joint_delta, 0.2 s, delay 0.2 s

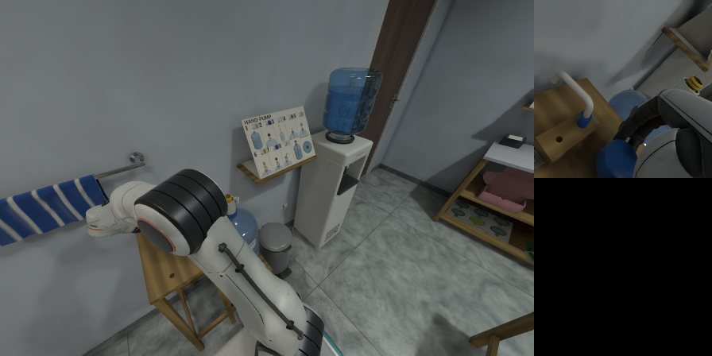R joints -28 26 98 -63 81 95, 614 141 47, 0 -1 -100, 33 -94 1, 48, tips 21 34 176, 34 104 178, 9 102 177, -14 57 87, -30 57 78. Torso joints 397. Base. Camera 12 105 698, 64 -48 -60, -60 -80 0

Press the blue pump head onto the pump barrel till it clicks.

R588316681462255354485t504539488i497478495m500481494r500502494l499502495 B500500500
